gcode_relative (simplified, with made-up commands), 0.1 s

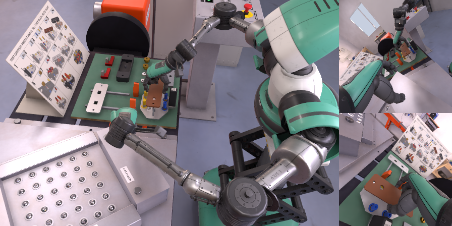R 495 -170 98, -1 0 -100, 100 -5 -1, 34, tips 15 12 124, 15 78 125, 6 45 63, -10 42 56, -22 42 51. L 560 117 178, 1 -21 -98, -4 98 -21, 67, tips 15 -6 125, 24 -88 126, 6 -88 125, -10 -40 66, -21 -39 59. Base. Camera 480 752 951, -4 -68 -73, -100 -2 7

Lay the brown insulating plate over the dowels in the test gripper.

T1 G91 G1 X-0.4 Y-0.6 Z-2.6 A0.7 B-0.7 C0.5 S18.9
T2 G91 G1 X0.0 Y0.0 Z0.0 A0.0 B0.0 C0.0 S67.6
